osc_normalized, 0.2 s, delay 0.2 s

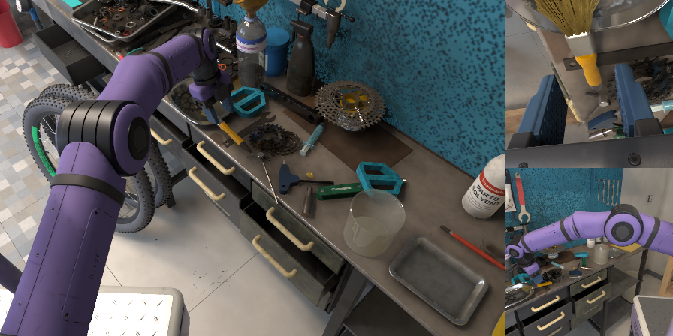R 382 744 76, 24 -15 -96, 68 73 6, 44. Camera 499 2 806, -3 61 -79, 100 4 -1

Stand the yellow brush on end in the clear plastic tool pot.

[0.022, -0.016, -0.093, 0.009, 0.003, -0.005, 0.07]
